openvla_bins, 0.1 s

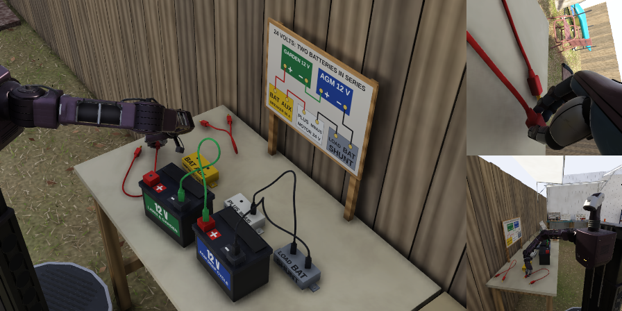R -262 -38 2000, -3 33 94, -100 -4 -2, 11, tips 13 26 105, 20 50 106, 6 49 105, -8 37 47, -18 35 42. Base. Camera 2115, 0 -76 -65

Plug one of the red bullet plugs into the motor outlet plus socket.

128 132 131 128 128 127 1 128 127 129 128 128 128 128 128 128 128 128 128 128 128 128 128 128 128
